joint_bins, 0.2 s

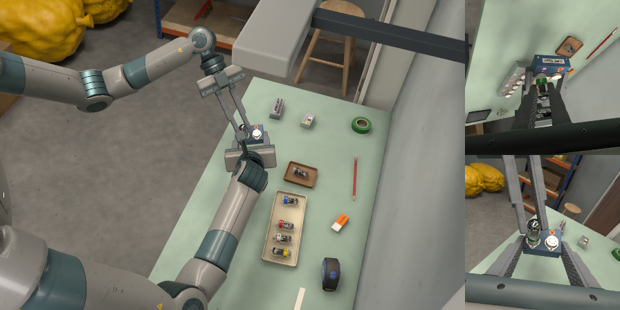R joints 41 15 -47 81 -115 40 -41, 744 85 964, 44 79 -43, 90 -41 18, 69. L joints 41 16 -15 81 -114 91 106, 719 101 1003, 16 -72 -67, 96 -4 27, 20. Torso joints 826. Camera 275 -699 1942, 30 58 -76, 91 -42 4

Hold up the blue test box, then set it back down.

128 127 127 127 123 128 131 118 127 128 129 130 129 128 129 0 128
